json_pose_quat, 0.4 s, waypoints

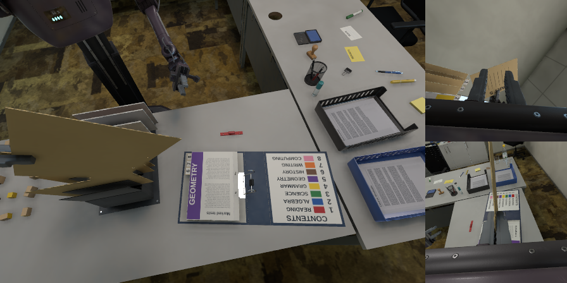R 707 -142 1332, 34 84 -41, 90 -42 -11, 1. L 442 224 1010, 92 -25 31, -13 53 84, 26. Base. Camera 982 62 1616, -41 20 -89, 52 85 -5
{"right": {"position": [0.707, -0.142, 1.332], "rotation": [0.329, -0.724, -0.427, -0.431], "gripper": 0.001}, "left": {"position": [0.442, 0.224, 1.010], "rotation": [0.743, 0.366, 0.461, 0.317], "gripper": 0.026}, "base": [0.000, 0.000, 0.000]}

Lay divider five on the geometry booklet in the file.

{"right": {"position": [0.720, -0.047, 1.339], "rotation": [0.307, -0.761, -0.361, -0.443], "gripper": 0.000}, "left": {"position": [0.434, 0.231, 1.024], "rotation": [0.745, 0.341, 0.468, 0.330]}, "base": [0.000, 0.000, -0.001]}
